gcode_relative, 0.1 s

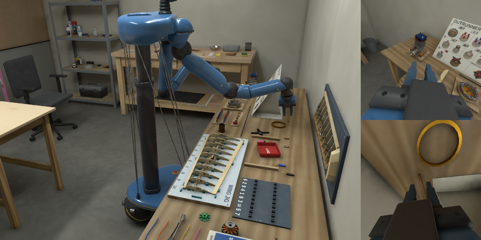R 730 -274 60, 29 22 -93, -84 53 -14, 29. L 467 330 206, 94 0 -34, 0 -100 0, 24. Base. Camera -231 -1797 752, 17 90 -40, 98 -19 -2

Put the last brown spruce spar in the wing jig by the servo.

T1 G91 G1 X3.2 Y2.2 Z-8.3 A0.0 B0.0 C0.5 S13.0
